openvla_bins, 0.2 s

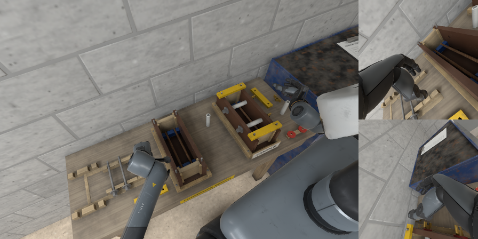R 457 -158 880, -45 -55 70, 89 -23 39, 60, tips 17 9 124, 27 86 125, 6 85 125, -13 40 67. L -132 166 857, 4 57 82, 29 78 -56, 55, tips 17 -11 123, 27 -82 125, 6 -82 125, -13 -40 66. Base. Camera 931, -10 -57 -82

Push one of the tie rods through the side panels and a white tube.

155 142 142 139 136 104 161 128 128 128 128 128 128 128 128 128 128 128 128 99 152 129 141 126 125 146 128 128 128 128 128 128 128 128 128 128 128 128 128 128 128
